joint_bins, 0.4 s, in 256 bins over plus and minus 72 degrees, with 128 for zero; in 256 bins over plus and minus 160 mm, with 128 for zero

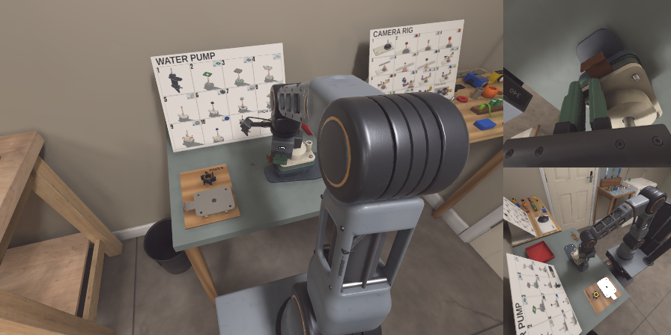R joints 7 9 112 0 58 106, 450 -47 99, 0 0 -100, 92 -38 0, 9. Torso joints 424. Base. Head -14 49. Camera 16 147 590, 64 -16 -75, -25 -97 0

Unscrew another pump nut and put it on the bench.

129 125 132 128 127 43 0 128 128 128 128 128 128
